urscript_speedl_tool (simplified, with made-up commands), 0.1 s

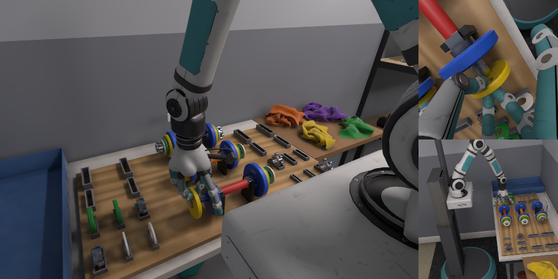R -40 437 482, 2 100 2, -88 3 -47, 8, tips 0 -13 146, 90 -29 145, 6 9 145, -6 9 145, -95 -31 143. Base. Camera 561, 1 50 87, 100 -1 0

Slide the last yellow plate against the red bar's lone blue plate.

speedl(in_tool([-0.006, 0.008, 0.018, 0.00, 0.00, 0.00]), a=5)
rq_move(244)
set_thumb([0.000, -0.081, 0.077])
set_index([0.000, 0.000, 0.000])
set_middle([0.001, 0.069, 0.059])
set_ring([-0.009, 0.069, 0.068])
set_little([0.016, 0.006, 0.016])
set_base([0.000, 0.000, 0.00])
